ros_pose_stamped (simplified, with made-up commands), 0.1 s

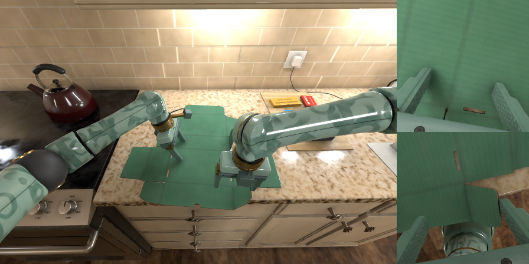R 354 -104 69, 1 5 -100, -7 -100 -5, 92. L 526 67 17, -2 -34 -94, -100 7 0, 80. Base. Head 0 46. Camera 127 -1 512, 70 0 -71, 0 -100 0
right_pose: {position: {x: 0.3537, y: -0.1036, z: 0.0686}, orientation: {x: -0.999, y: 0.033, z: -0.003, w: 0.024}}
right_gripper: {position: 0.0923}
left_pose: {position: {x: 0.5262, y: 0.0667, z: 0.0173}, orientation: {x: 0.673, y: -0.719, z: 0.119, w: 0.127}}
left_gripper: {position: 0.0800}
base: {forward: 0.0000, left: 0.0000, turn_left: 0.000}
head: {pan: 0.001, tilt: 0.799}

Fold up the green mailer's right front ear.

right_pose: {position: {x: 0.3579, y: -0.0799, z: 0.0736}, orientation: {x: -0.999, y: 0.030, z: -0.005, w: 0.035}}
right_gripper: {position: 0.0902}
left_pose: {position: {x: 0.5264, y: 0.0662, z: 0.0070}, orientation: {x: 0.675, y: -0.717, z: 0.118, w: 0.127}}
base: {forward: -0.0001, left: 0.0000, turn_left: 0.000}
